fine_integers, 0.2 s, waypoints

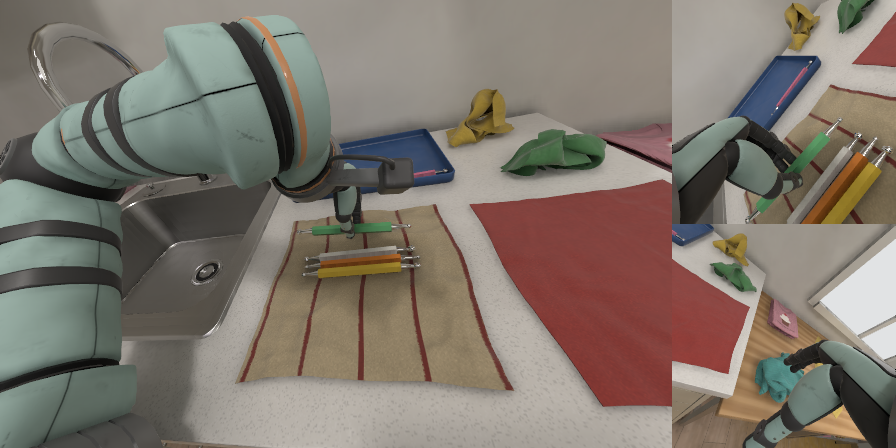R 437 -325 1085, 0 0 -100, 100 0 0, 81, tips 13 -10 103, 18 89 104, 3 90 105. L 476 182 960, 0 0 -100, -95 -31 0, 9, tips 11 -27 104, 17 -49 105, 3 -49 106. Base. Head 32 20. Camera 282 49 1158, 60 50 -63, 49 -85 -21
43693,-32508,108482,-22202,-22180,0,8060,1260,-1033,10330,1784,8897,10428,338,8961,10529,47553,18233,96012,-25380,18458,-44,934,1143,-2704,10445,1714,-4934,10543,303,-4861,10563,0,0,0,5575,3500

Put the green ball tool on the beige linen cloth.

43694,-32501,108487,-22205,-22186,-13,8060,1258,-1031,10331,1785,8896,10429,337,8961,10529,46431,17480,94930,-25646,18151,12,0,1195,-3390,10255,1697,-4544,10423,325,-4560,10440,1,-8,-4,5549,3524
